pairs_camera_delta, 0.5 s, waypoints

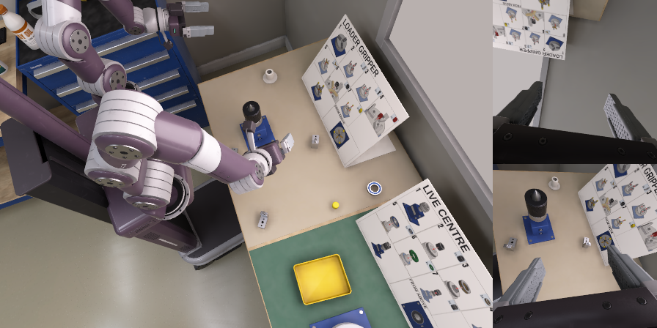R 72 -50 861, 33 -34 88, 84 -31 -44, 94. L -124 -464 1000, 97 -13 21, -21 -89 40, 94. Base. Camera 1085, -15 -37 -92

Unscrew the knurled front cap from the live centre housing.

R: position x=+1 y=-2 z=+1 rotation rx=-0.1 ry=+0.0 rz=+0.0 | L: position x=+34 y=+31 z=+2 rotation rx=+18.1 ry=-8.1 rz=+5.6 | base forward=+0 left=+0 turn_left=+0.0
